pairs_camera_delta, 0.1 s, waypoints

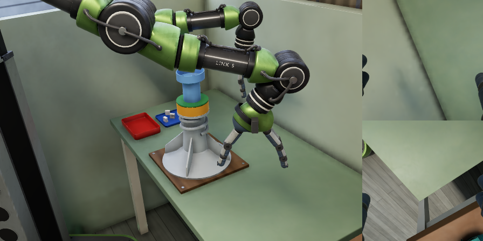R 171 95 865, 8 88 47, 99 -3 -11, 126, tips 0 -75 146, 12 74 147, -12 74 147. L 276 -126 1213, 55 75 36, -83 45 32, 126, tips 0 75 145, 12 -74 147, -12 -74 147. Base. Camera 759, -8 -88 -47

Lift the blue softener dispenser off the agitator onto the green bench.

R: position x=+1 y=-3 z=+9 rotation rx=+0.0 ry=+0.0 rz=-0.1 thumb thumb_x=+0 thumb_y=+3 thumb_z=+0 index index_x=+0 index_y=-3 index_z=+0 middle middle_x=+0 middle_y=-3 middle_z=+0 | L: position x=-1 y=-1 z=+0 rotation rx=-0.2 ry=-4.3 rz=-1.0 thumb thumb_x=+0 thumb_y=-6 thumb_z=+0 index index_x=+0 index_y=+6 index_z=+0 middle middle_x=+0 middle_y=+6 middle_z=+0 | base forward=+0 left=+0 turn_left=+0.0
